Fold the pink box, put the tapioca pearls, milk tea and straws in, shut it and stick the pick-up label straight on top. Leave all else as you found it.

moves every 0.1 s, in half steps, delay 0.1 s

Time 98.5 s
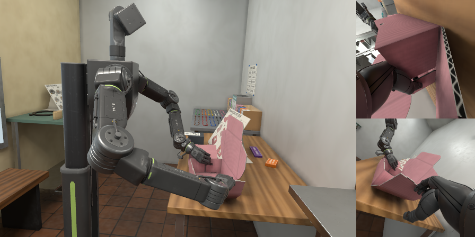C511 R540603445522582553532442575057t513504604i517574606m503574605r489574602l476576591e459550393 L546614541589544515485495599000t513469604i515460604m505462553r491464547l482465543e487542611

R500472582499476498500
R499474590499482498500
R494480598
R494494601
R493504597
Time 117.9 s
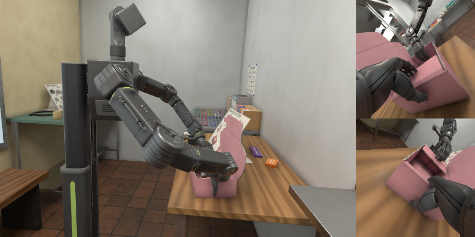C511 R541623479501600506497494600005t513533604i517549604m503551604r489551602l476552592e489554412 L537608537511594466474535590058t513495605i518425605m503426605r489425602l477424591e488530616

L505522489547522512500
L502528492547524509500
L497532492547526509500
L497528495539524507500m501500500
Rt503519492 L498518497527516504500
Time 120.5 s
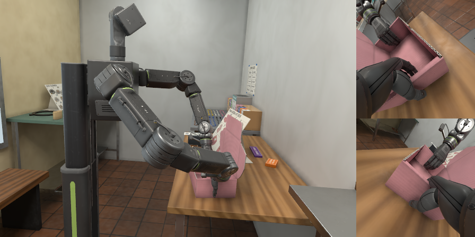C511 R541623479501600506497494600005t513533604i518550605m503551604r489552602l476552592e489554412 L536619540499598520490480597047t513488605i518429605m504428605r489431602l477430592e509512587

Re499504506 L497502507t500495499i499506500m500505500l500502500e497508509
L498502508l500504500e495510513
L498500508i500506500r500502500l500505500e495508513
L498500508t500496500i500506500m500505500r500501500l500504500e495510513
L497500507494500499500i500506500l500503500e487524531
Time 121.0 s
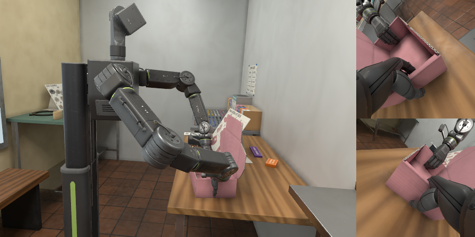C511 R541623479501600506497494600005t513533604i518550605m503551604r489552602l476552592e488554412 L536620541499598521491479597038t513483604i517433606m504432605r489433602l477435592e508513589

L497500507483500497500t499497500i500506499m500505499r500501500l500503500e472544558
Ri499492497 L497502509472500497500t499497499i500506499m500505499l500504500
L498502511462500497500t500497499i500506499
L499502513465500495500t500497500m500504500r500501500
L499500513475498495500t501497500l500502500
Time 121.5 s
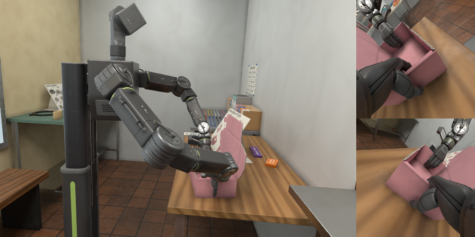C511 R541623479501600507497493600005t513533604i517550605m503551604r489552602l476552592e488554412 L536620541500600504491496599030t513478603i517437605m504436605r490434602l477439592e501524602

Lt501496500i500505500
Rl501498500 Lt500495499i500506499m500505499r500501500l500501500
L499500503497500499500t500495499i500508499
Lt500494499i500509499m500506499r500501500
Lt501493499m500506499r500502500
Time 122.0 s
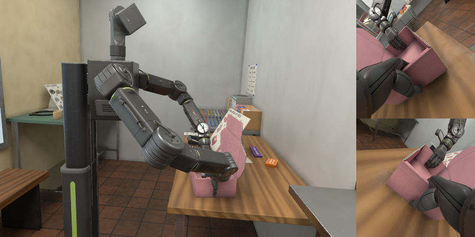C511 R541623479501600507497493600005t514533604i517550605m503552604r489552602l477552592e488554412 L536620541501600498490502599025t513475603i517437605m504436605r490435602l477439592e498528605

L498500504t501492498i500510499m500507499
R498498501500500500500 L498498501t501491497i500510498r500502500
Li500511497m500507498r500502500
Lt501489496
Lt501486495i500512497m500508498r500502500
Lt501484495i500512498
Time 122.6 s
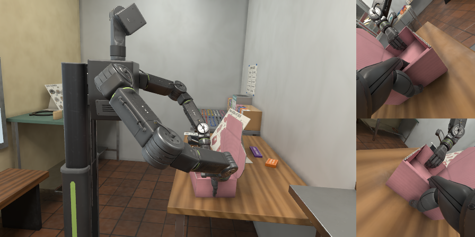C511 R541622480501600506497494600005t514533604i517550605m503552604r489552602l477552592e488554412 L536620541501600498490502599024t513475603i518439605m503438605r490437602l477440592e498528605

Rt502517492l500497499 Lt502483494i500513497m500508498r500502500l500501500
hold
Lt502481493i499514497m500509498r500503499
hold
R498502497t503527485i500485493m500495498r501496499 Lt502479492i499515497m500510498l500501500
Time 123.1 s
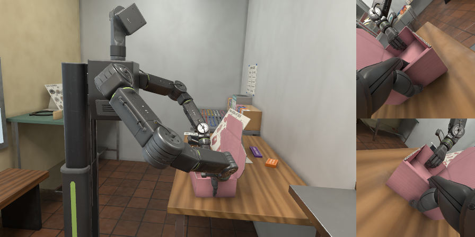C511 R541622480501600506497494600005t514533604i517550605m503552604r489552602l476552592e488554412 L536620541501600498490502599023t513474603i518439605m503438605r489438602l477440592e498528605

R497504492502502503500t505535477i499480490m500492496r501495498 Lt502477491i500516496m500510497l500502500
R496504491 L497498502501500502500t503476490i500516495m500510497r500502500
Rt506536476m501492497l500497499 Lt503476489i500517495m500510497r500502500l500502500
hold
L500500500500500500500t502477489i499517495m501510497r500503500l500503499
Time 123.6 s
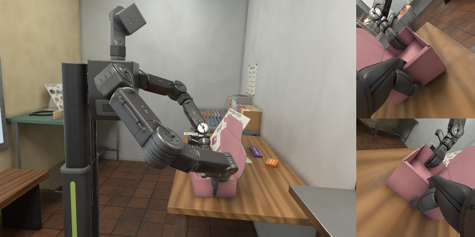C511 R541623479501600507497493600004t514534603i520549605m503551604r490551602l476552592e488554412 L536620542500600498490502600015t514470602i518443605m503442605r489440602l477442592e498527605

hold
Lt503476488i499517494m501510497r500503500l500503500
Lt503475487i499517494r500503500
L499498498t503474486m500508497r500503499
Lt503473485i500515494r500503499l500502500
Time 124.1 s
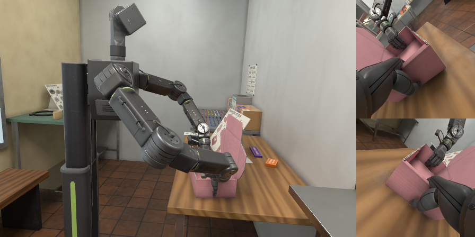C511 R541623479501600507497493600004t514534604i520549605m504551604r490551602l476552591e488554412 L536620542500600498490502600005t514466602i517450604m504448604r490444601l477445592e498528605

Lt504472484i500515494m500507498r500503499l500502500
Lt504471483i500516494l500503499
Lt504470481i500517493m500508497r500502500
Ri496480490r500496499l501497500 Lt505469481i501518493m500509497
Lt505468480i500518492r500502500
hold
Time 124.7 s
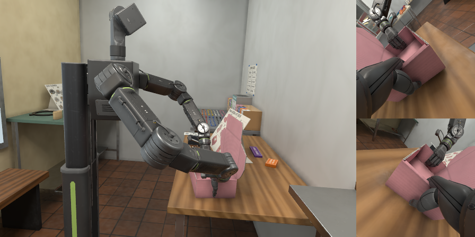C511 R541623478501600507498493600004t514534604i520549605m504550604r490551602l477552592e488554411 L536620542500600499491501600004t514466602i517450605m504449604r489447601l477447591e498527605

Lt505468479m500509496r501503499
hold
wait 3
L499504498494498499500t504471483i503517493m500508497l501501500
Ri497480490r501495498l501496499 L499508498489498498500t503476487i503514495m500506498r500502500
L499512498t503479489i502512495m500505498r499501500
